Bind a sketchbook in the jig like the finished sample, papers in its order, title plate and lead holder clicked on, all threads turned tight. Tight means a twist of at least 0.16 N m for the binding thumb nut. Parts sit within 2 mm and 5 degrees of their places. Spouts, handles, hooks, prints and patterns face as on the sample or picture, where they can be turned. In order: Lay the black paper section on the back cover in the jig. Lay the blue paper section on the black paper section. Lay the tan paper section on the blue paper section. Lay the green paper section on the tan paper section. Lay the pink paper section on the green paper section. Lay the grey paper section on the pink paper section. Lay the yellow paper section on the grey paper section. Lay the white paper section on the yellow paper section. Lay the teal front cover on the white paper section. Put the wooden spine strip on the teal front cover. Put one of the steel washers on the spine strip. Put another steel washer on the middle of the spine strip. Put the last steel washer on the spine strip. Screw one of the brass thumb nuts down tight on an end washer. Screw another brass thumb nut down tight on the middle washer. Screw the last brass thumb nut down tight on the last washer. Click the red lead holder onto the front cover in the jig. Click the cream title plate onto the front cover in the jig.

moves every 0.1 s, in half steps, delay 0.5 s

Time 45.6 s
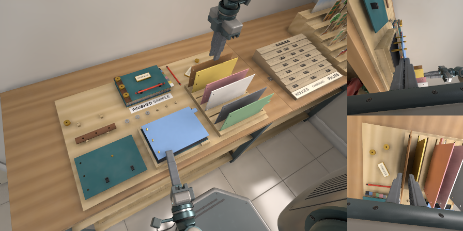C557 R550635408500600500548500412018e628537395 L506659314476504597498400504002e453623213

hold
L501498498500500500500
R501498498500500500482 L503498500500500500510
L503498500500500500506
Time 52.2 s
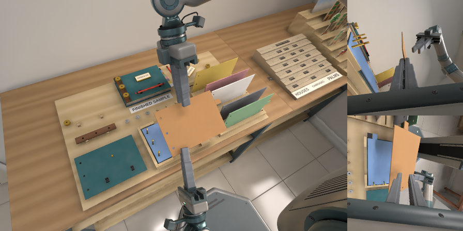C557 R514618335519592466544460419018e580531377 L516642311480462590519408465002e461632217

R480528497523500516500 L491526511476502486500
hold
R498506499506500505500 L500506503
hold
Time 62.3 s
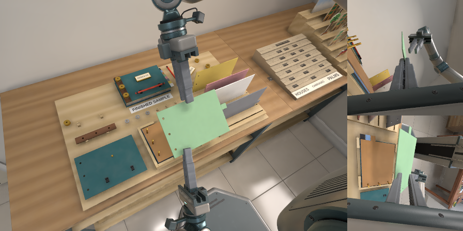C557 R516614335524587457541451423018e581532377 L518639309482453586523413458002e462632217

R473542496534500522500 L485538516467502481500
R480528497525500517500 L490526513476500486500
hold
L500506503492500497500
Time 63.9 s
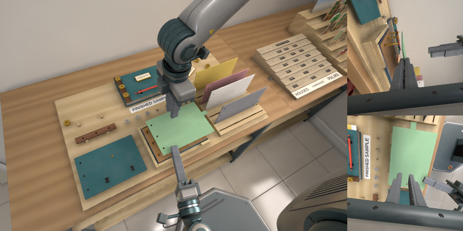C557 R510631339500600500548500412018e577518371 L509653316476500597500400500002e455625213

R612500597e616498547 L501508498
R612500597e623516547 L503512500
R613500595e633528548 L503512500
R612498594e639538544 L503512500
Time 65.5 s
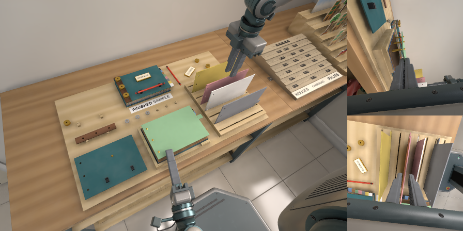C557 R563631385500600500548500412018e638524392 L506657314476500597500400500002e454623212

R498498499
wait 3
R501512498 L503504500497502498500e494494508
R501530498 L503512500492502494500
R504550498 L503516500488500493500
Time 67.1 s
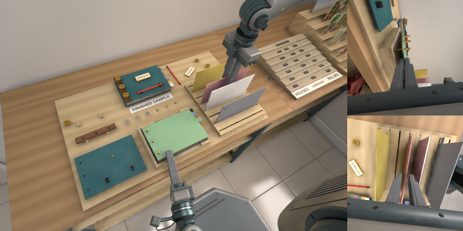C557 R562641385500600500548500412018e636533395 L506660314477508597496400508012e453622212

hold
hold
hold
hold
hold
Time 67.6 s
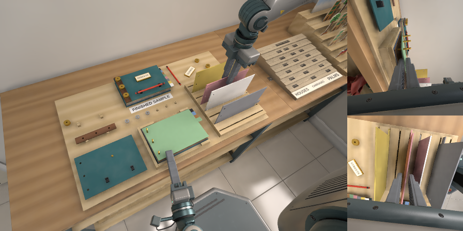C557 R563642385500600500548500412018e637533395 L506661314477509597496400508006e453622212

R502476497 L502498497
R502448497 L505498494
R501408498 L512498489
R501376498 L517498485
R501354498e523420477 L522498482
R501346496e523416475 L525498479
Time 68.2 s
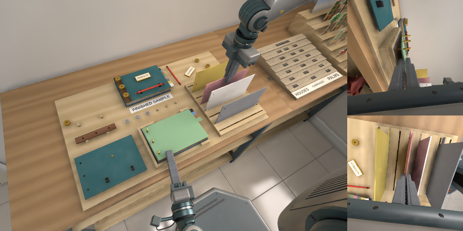C557 R563642385500600500548500412002e637533395 L506661314477509597495400508006e453622212

R497350490498500499500e514420473 L523496480502500501500
R491364480494500495500e503434477 L518490484508500503500
R472404455483500489500e458458485 L518478487518500509500
R450446425472500483500e418486494 L517462488529500515500
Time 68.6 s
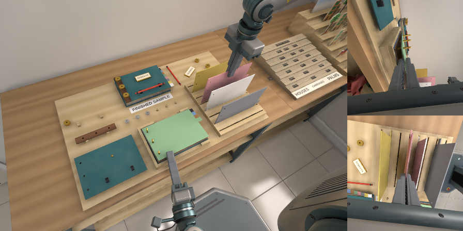C557 R563628385500600500548500412002e641525393 L508661313477509597496400508006e454623211

R429486397463498479500e380512499 L520452488539500521500
R417506383457500476500e359534500 L520444485544500525514
R412514373453500475500e352550497 L521442483546500526500
R411516371453500475500e353562492 L525440482547500527500
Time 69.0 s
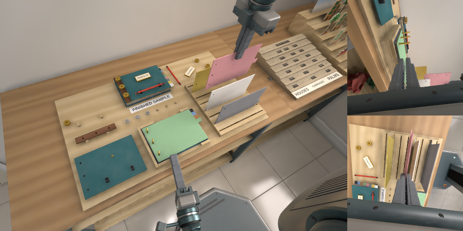C557 R562606383501600499547499412002e642513389 L511660310477507597496400506006e456625211

R413518369453500475500e353572485 L528440481548500526500
R413516372453500475500e354580478 L528440481548500526500
R413516372453500475500e357590471 L526440480548500526500
R414514377453500475500e363594463 L526440480547500527500
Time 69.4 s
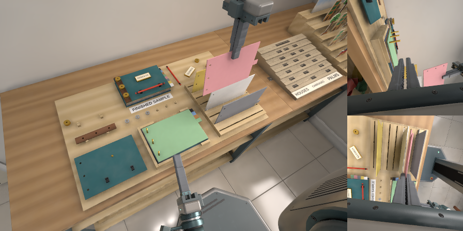C557 R551603369512597480546477414002e622516389 L513653308477486596507401487020e459628211

R427512393461500479500e385584462 L526442480546500526500
R444508417468500485500e414568467 L525446482543500524500
R466502447 L520456491533500519500
R486500473490502497500 L514462501523500513500
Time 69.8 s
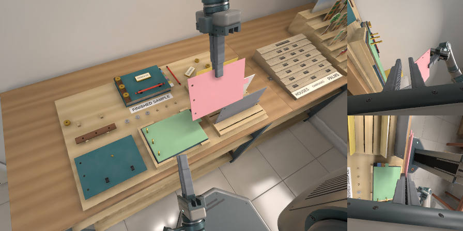C557 R537606350524587457541450424002e600527386 L517644306481459589520409463020e462632214

R497498488 L505460519
L499456533
L498462534
L498472524
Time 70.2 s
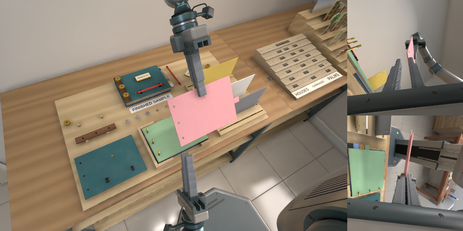C557 R525608335533573440535432436002e585538381 L520636303487438577531424443020e464635218

L500486513
hold
hold
hold
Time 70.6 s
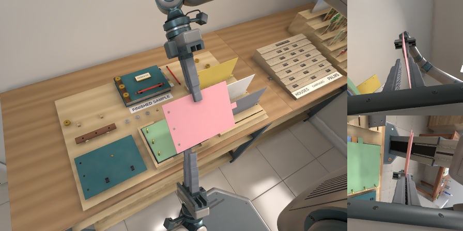C557 R524608332533571438534430438002e584539381 L521630306490432572534429438020e463634221

L503498500500500500480
hold
hold
hold
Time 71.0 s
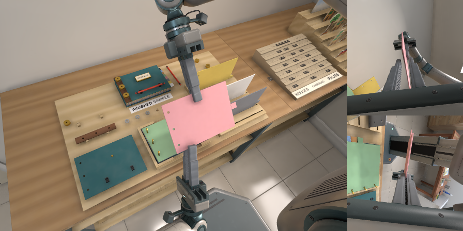C557 R524608332533571438534430438002e584539381 L520628308490432572534429438020e462634222

hold
hold
hold
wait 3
R503498500500498500516
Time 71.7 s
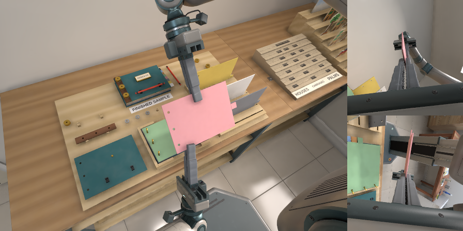C557 R524608332533571438534430438002e584539381 L520627308490432572534429438002e463634222

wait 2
R503498500500500500500
R502496501 L505502497
R498488509 L507508491
R494484513502500501500 L511518486498500499500
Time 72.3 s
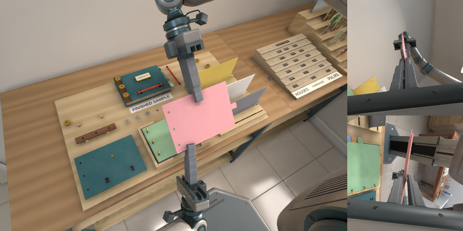C557 R524608332534571438534429438018e584539381 L520628308490432572534429438002e463634222

R488482518506500502500 L512526482495500496500e508506496
R480496515514500508500 L506532489488500493500
R474518507524500514500 L494538501477500487500
R470540499533500519500 L485542516467500481500
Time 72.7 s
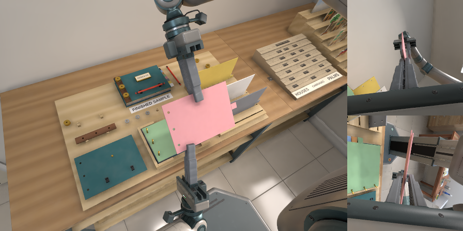C557 R524608333534571438534429438018e583539381 L520628308490432572534429438002e463634222

R468552495541500522500 L478544524459500478500
R465558493544500525500 L476546527456500475500
R464560494546500526500 L474548526456500475500
R463560496546500526500e477454471 L477548525456500475500
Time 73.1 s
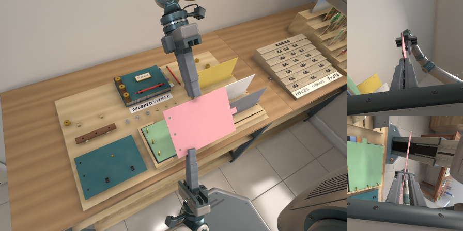C557 R521607335532575442536434434018e582537380 L521633306488436576531425442002e464635221

R463560496546500526500e472452465 L476550524456500475500
R461558494544500528500e465450457 L477550525453500475500e472472493
R461556494544500528500e459452452 L477550523454502474500
R465550495541500525500 L481544521457502476500
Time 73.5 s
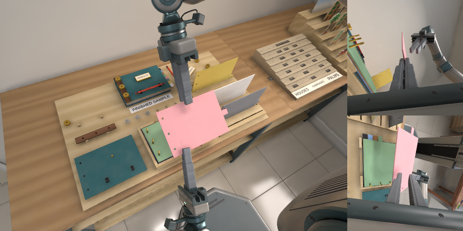C557 R515615335523589460542454422018e580531377 L517640310481456588521411460002e462633217

R473542496537500521500 L485538516465500480500
R481528498526500516500 L491526511476500486500
hold
L500506503
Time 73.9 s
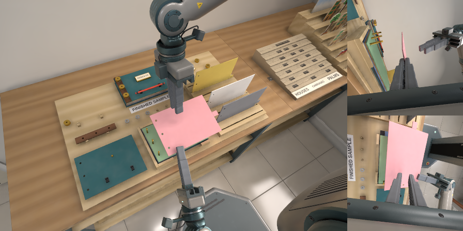C557 R509625334510598483547480414018e575523371 L513648314477481596509402483002e459629215

R500500500
hold
hold
hold
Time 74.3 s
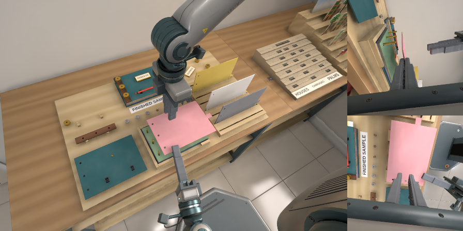C557 R505631334501600499548499412018e570518365 L511653316477499597500400499002e456626214

R522498505 L500498497
R543498514 L497498495
R577498528 L487500490
R604498542 L482502488499498502500
R623498547 L477502487
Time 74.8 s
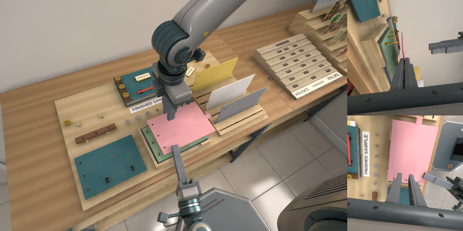C557 R505631334500600500548500412018e570518364 L511653316477500597500400500002e456626214

R633498552e597470552 L479502488
R635500552e602470548 L486502492
R637500550500500500500e606472546 L492502494
R637498550e615482548 L498506496
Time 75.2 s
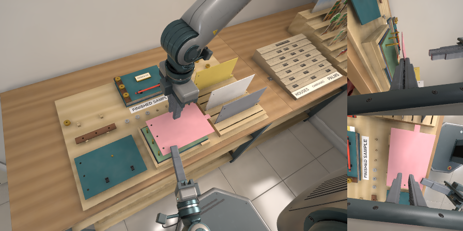C557 R513631337500600500548500412018e576516369 L509654315477500597500400500002e455625213

R638498551e632506559 L500508497
R637498550e648532567 L503512500
R637500553e663550568 L503512500
R637500553e671566562 L503510500
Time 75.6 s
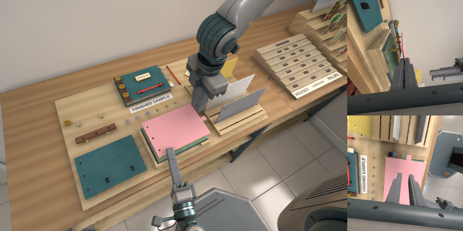C557 R533631345500600500548500412018e592510376 L506654314476501597500400501002e453623211

R633500552e670556546 L501508498
R614500543e650554533 L501504498
R590500531e622548520
R558500518e581536514
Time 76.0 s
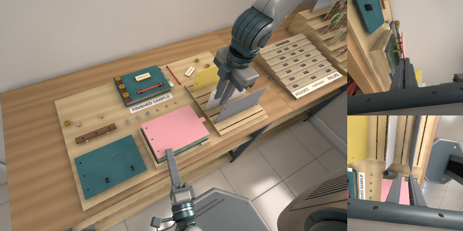C557 R554631353499600500548500412018e614513385 L506656314476500597500400500002e454623211

R531500509
hold
hold
hold
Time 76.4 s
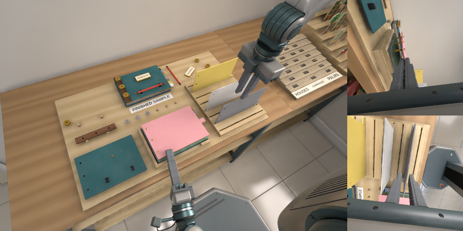C557 R572631360499600500548500412018e638521391 L506657314476501597500400501002e454623212

hold
R503512500 L503502500497500498500
R503528500 L503508500492500497500
R501550498 L503512500488500493500
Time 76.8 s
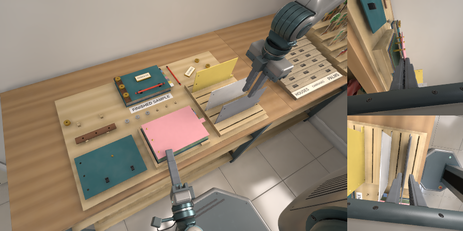C557 R576631361500600500548500412018e644524392 L506657314476501597500400501002e454623212

R501560498 L503514500488498493500
R501552498 L501510498489498494500
R501534498 L501506498494500498510
L501500498498500499506
hold
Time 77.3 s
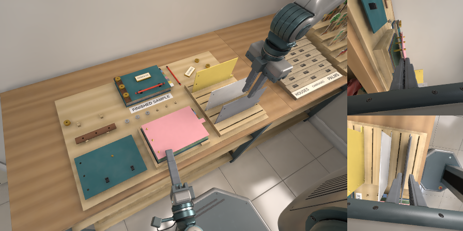C557 R576634361500600500548500412018e643526393 L506658314476503597499400503002e454623212

hold
hold
R503500500500500500482
hold
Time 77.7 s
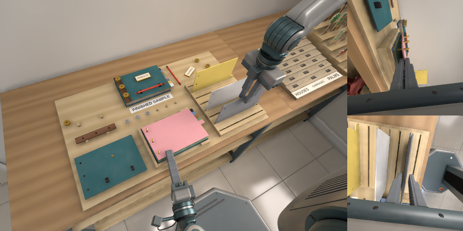C557 R576641361500600500548500412018e641531394 L506659314475509597496400508012e453623211

hold
hold
hold
hold
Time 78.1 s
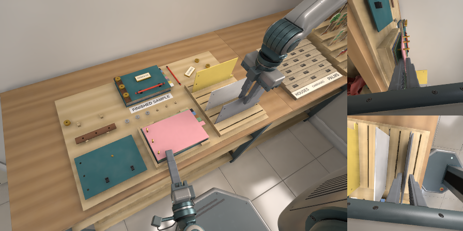C557 R575642361500600500548500412015e641532394 L506660314475509597496400508006e454623211

R501476498 L504498498
R501448498e510460490 L507498495
R501408498e524432483 L512498489
R502376497e531412474 L518498484
R502354497e541404468 L522498479
R501346496e541404464 L525498479
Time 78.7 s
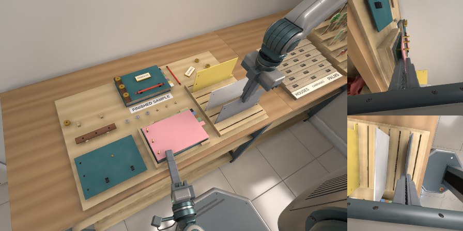C557 R576641361500600500548500412002e641531394 L506660314475509597496400508006e454623211

R497350495498500499500e534414463 L522496482502500501500
R487364490494500495500e515428468 L520492485506500505500
R460404473485500490500e465456483 L517478488517500511500
R432446456471500485500e414486498 L517466488528500517500
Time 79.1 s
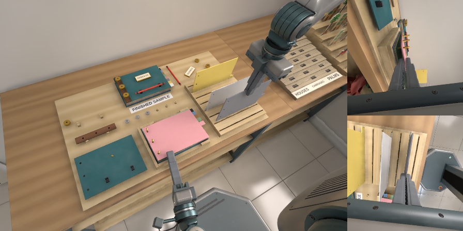C557 R576626361500600500548500412002e645520391 L508660312475509597496400508006e455624211

R404484441462498480500 L520454488538502520500
R389504434457500476500 L521446486543502524514e520524513
R381514428455500477500 L524442483547502525500e519524518
R381518425453500475500 L525440482548500526500
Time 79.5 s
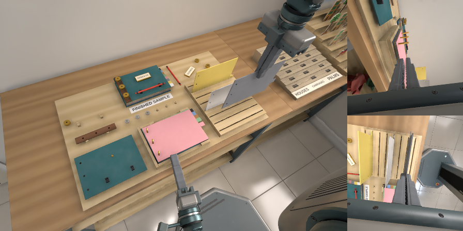C557 R574605360501600498548497412002e649508386 L511659310475506597498400505006e456625210

R381518425453500475500 L526440480547500527500
R382518427453500475500 L528442481547500527500
R381516428453500475500e339600474 L528442481547502527500
R384514431455500477500 L526444480547502527500
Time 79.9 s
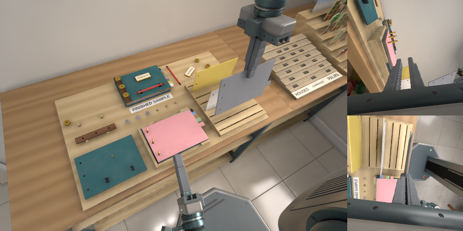C557 R558603352513596477546474415002e627512387 L514652308476483596509402485020e459629211

R399512440459500480500 L526446480546502526500
R422508450468500485500 L525450482544502525500
R452504470 L522456489533500519500
R478500483 L514462501523500513500
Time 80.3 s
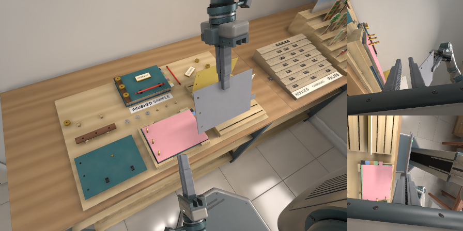C557 R540606341526585454540447425002e603525387 L517643305481457588522411461020e463633214

L508460519e490496528
R500498497498502499500 L501458534
R501500498 L498462534
L497474526
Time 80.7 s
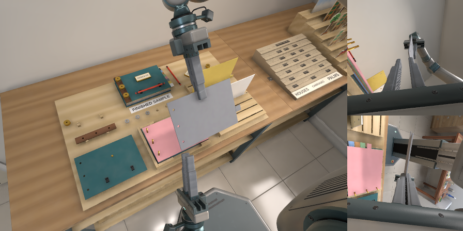C557 R525608333534572439535431437002e585538381 L520635303488436576532425442020e465635218

R503500500500500500500 L500484513
hold
hold
L503498500
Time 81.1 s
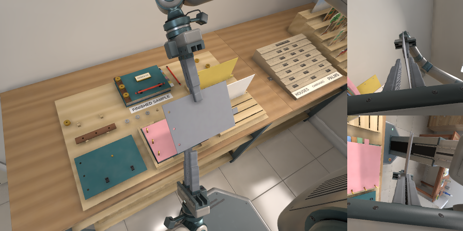C557 R524608332534571438534429438002e584539381 L521629306490432573534429438020e463634221

L503498500500500500480
hold
hold
R504498498
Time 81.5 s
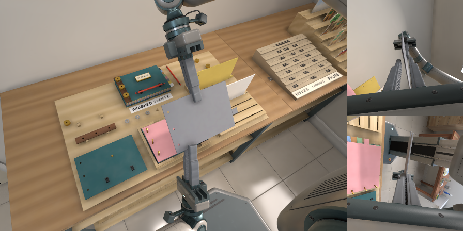C557 R524608332534571438534429438002e584539381 L521628308490432573534429438020e463634222

hold
hold
hold
hold
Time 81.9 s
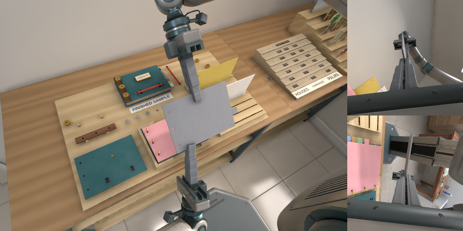C557 R524608332534571438534429438002e584539381 L521628308490432573534429438002e463634222

hold
hold
R504498501
hold
hold
R506498499500500500516
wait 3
R500496503 L504502495
R497488508 L507510491
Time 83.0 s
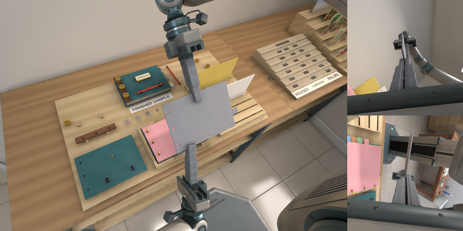C557 R524608333534571438534429438002e584539381 L521627308490432573534429438002e463634222

R492484514502500501500 L510518485
R488482518506500502500 L511526483497500498500
R482496516514500508500 L506532489488500493500
R475518508524500514500 L496538502476500486500
R470540499535500520500e488464486 L485542516467500481500
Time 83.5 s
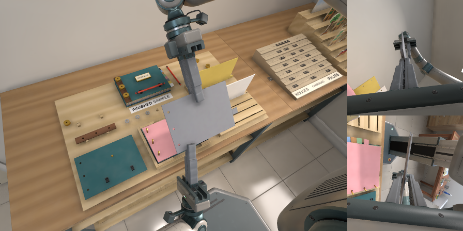C557 R524608333534571438534429438018e584539381 L521628308490432573534429438002e463634222

R467552494541500522500e487458482 L477544523459500478500
R465558493544500525500e482454478 L474546526456500475500
R462560493546500526500 L474548526456500475500
R463560496546500526500 L476548527456500475500
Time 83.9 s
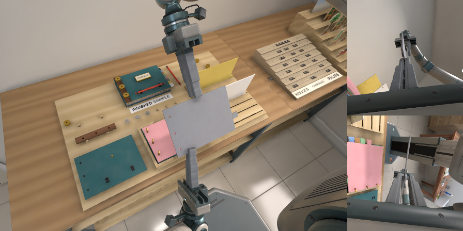C557 R522606335532574441535432435018e583537380 L521632306489434575533427441002e464635220

R463560496546500526500 L477550525456500475500e476476488
R463558496546500526500 L477550525454500474500e473474492
R461556494544500528500 L477550523454500474500e473472496
R464550494541500525500 L479546519457500476500
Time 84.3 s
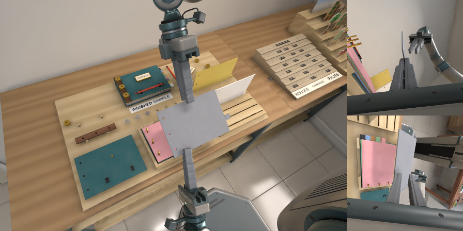C557 R517614335524587458541451423018e581530377 L518639309482453587524412458002e462633216

R471542495534498522500 L485538516465500480500
R481528498526498516500 L491526511476500486500
R491516498
L500504503
